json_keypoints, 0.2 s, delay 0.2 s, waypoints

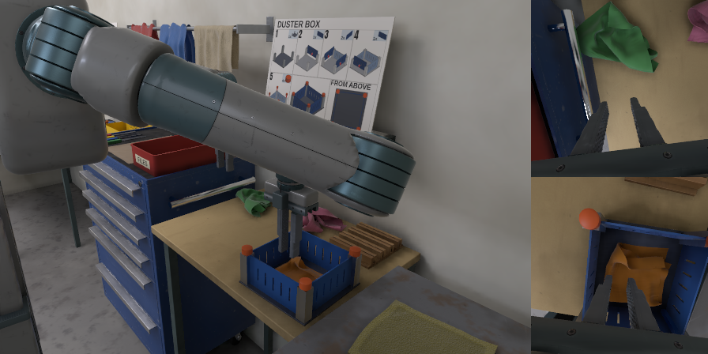R 483 -211 931, 0 0 -100, 17 -99 0, 25. L 544 210 1012, 0 0 -100, 13 -99 0, 38. Base. Camera -32 -847 1428, 54 77 -36, 82 -57 1
{"right": {"points": [482.7, -210.3, 1051.0, 478.8, -188.3, 931.0, 486.3, -233.1, 931.1]}, "left": {"points": [544.1, 209.9, 1132.4, 548.0, 181.2, 1012.3, 540.6, 239.2, 1012.5]}, "base": [0.0, 0.0, 0.000]}

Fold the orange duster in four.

{"right": {"points": [484.2, -214.1, 1058.1, 480.3, -192.5, 938.0, 487.8, -237.3, 938.3]}, "left": {"points": [544.2, 209.9, 1132.6, 547.9, 180.7, 1012.6, 540.5, 238.7, 1012.5]}, "base": [0.6, -0.6, 0.000]}
